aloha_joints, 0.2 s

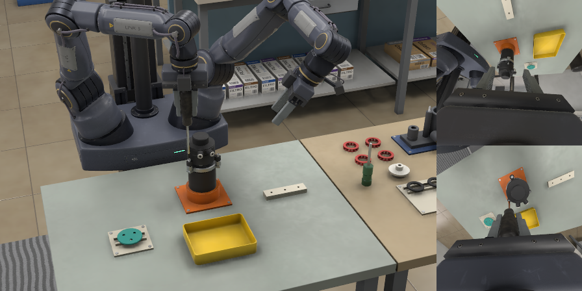R joints -25 35 26 73 -28 91 71, 432 26 290, 0 0 -100, 32 95 0, 29. L joints 28 31 32 65 -3 99 -107, 486 251 269, -20 -54 -82, 94 -34 0, 61. Torso joints 530. Base. Camera 1968 -352 1146, -82 24 -52, 30 95 -2
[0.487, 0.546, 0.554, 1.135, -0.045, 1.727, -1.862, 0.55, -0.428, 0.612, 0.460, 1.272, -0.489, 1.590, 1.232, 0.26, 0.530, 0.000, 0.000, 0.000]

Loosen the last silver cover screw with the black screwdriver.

[0.487, 0.546, 0.554, 1.135, -0.045, 1.727, -1.862, 0.55, -0.433, 0.614, 0.439, 1.289, -0.482, 1.566, 1.307, 0.17, 0.530, 0.000, 0.000, 0.000]
